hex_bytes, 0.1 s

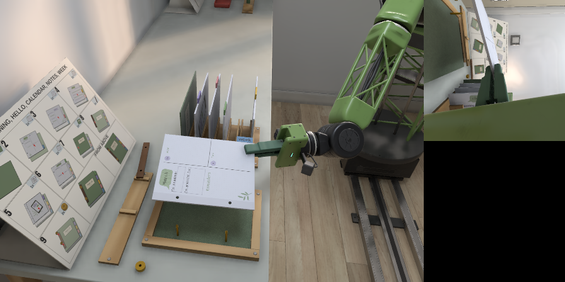R 72 517 579, -98 -3 -20, 7 -97 -22, 3. Base. Camera 659, 0 64 77, 100 -1 0

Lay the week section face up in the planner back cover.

86B7278088447C58A8FFA800800800
